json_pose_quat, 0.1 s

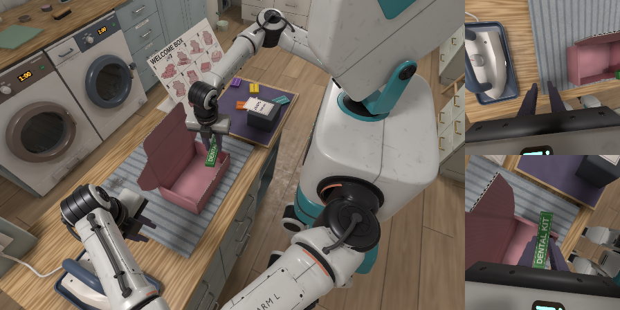R 445 -21 120, 3 -14 -99, -98 -22 0, 30. L 479 327 142, -1 -20 -98, -7 -98 20, 26. Base. Camera 159 460 791, 25 -56 -79, -92 -38 -2
{"right": {"position": [0.445, -0.021, 0.120], "rotation": [0.045, 0.779, -0.624, 0.053], "gripper": 0.030}, "left": {"position": [0.479, 0.327, 0.142], "rotation": [0.103, 0.994, -0.033, -0.002], "gripper": 0.026}, "base": [0.000, 0.000, 0.000]}

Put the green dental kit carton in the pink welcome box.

{"right": {"position": [0.448, 0.013, 0.116], "rotation": [0.046, 0.724, -0.686, 0.050], "gripper": 0.015}, "left": {"position": [0.479, 0.328, 0.142]}}
